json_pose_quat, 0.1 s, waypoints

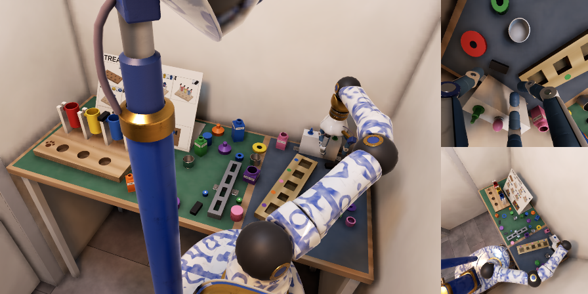R 647 -133 87, 0 1 -100, -15 99 1, 46, tips 0 -66 146, 12 7 146, -11 6 146. Base. Camera -306 4 838, 73 19 -66, 30 -95 5
{"arm": {"position": [0.647, -0.133, 0.087], "rotation": [0.003, -0.075, 0.997, 0.005], "gripper": 0.046, "thumb": [0.000, -0.066, 0.146], "index": [0.012, 0.007, 0.146], "middle": [-0.011, 0.006, 0.146]}, "base": [0.000, 0.000, 0.000]}

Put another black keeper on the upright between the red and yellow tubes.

{"arm": {"position": [0.652, -0.151, 0.068], "rotation": [0.004, -0.122, 0.993, 0.001], "gripper": 0.045, "middle": [-0.010, 0.007, 0.148]}, "base": [0.000, 0.000, -0.001]}
